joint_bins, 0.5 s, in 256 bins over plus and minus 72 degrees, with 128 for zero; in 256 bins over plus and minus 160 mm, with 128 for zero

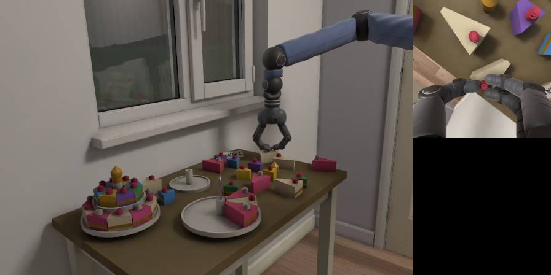R joints 120 67 -131 110 -74 5 122, 651 -531 43, 1 0 -100, 99 14 1, 8, tips 0 -16 158, 15 14 160, -15 15 160. Torso joints 592. Base. Camera 595 790 441, 23 -94 -25, -97 -23 -4

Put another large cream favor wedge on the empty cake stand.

128 128 128 128 128 128 128 0 128 129 127 128 127 128 128 127 128 128 128 128 128
